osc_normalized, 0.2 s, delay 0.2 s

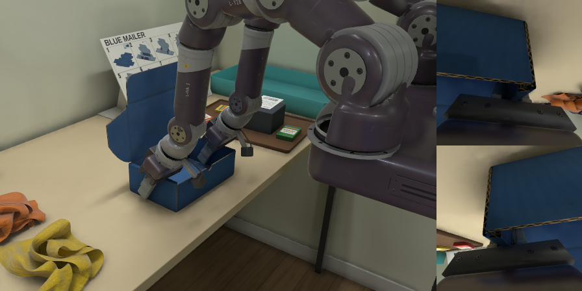R 521 -113 25, 52 -3 -85, 4 100 -1, 13. L 530 113 24, 51 1 -86, 5 100 4, 15. Base. Camera -97 792 586, 49 -76 -43, -83 -55 4

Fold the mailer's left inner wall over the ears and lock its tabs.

[0.001, -0.003, -0.001, 0.000, 0.000, 0.000, 0.99, 0.007, 0.006, -0.001, 0.000, 0.000, 0.000, 0.37, 0.000, 0.000, 0.000]
